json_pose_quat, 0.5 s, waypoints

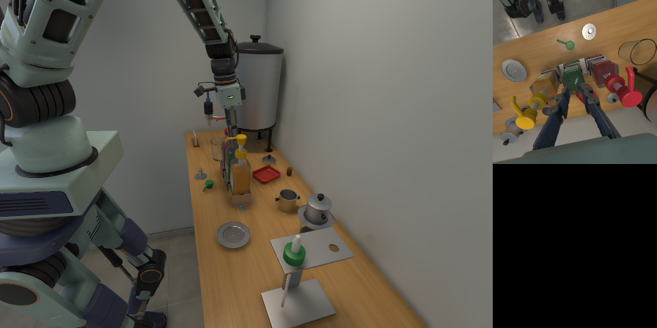R 438 190 193, 14 2 -99, -15 99 -1, 27. Base. Camera 380 -490 510, 13 85 -52, 99 -13 4
{"arm": {"position": [0.438, 0.190, 0.193], "rotation": [0.070, -0.074, 0.995, 0.003], "gripper": 0.027}, "base": [0.000, 0.000, 0.000]}

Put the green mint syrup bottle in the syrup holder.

{"arm": {"position": [0.437, 0.190, 0.192], "rotation": [0.062, -0.074, 0.995, 0.001], "gripper": 0.041}}
